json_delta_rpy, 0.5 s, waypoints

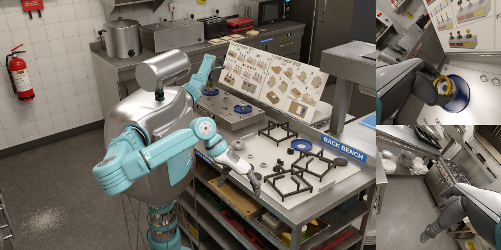R 491 -282 319, 0 0 -100, 100 0 0, 96, tips 15 -12 123, 21 106 124, 4 106 125. L -125 893 136, 0 0 -100, 49 -87 0, 52, tips 15 -13 124, 21 -81 125, 4 -80 125. Base. Camera 783 -1103 1006, -43 77 -47, 89 46 -5

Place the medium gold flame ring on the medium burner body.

{"right": {"position": {"x": 0.4, "y": 0.0, "z": -0.4}}, "left": {"position": {"x": 1.8, "y": -1.5, "z": -12.9}, "grip": 0.39, "thumb": {"thumb_x": 1.0, "thumb_y": -19.0, "thumb_z": -2.0}, "index": {"index_x": 0.0, "index_y": 12.0, "index_z": -1.0}, "middle": {"middle_x": 0.0, "middle_y": 7.0, "middle_z": -1.0}}, "base": {"forward": -0.3, "left": 0.3, "turn_left": 0.0}}
